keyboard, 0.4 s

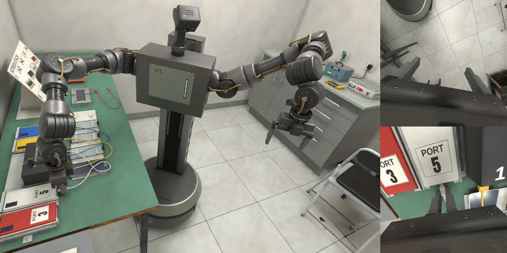R -373 739 519, -1 100 -1, -41 0 91, 11. L 417 493 609, 0 100 0, 97 0 -23, 110. Base. Camera 765, 8 60 80, 99 -14 0

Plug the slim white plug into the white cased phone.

R> a9 s4 x11
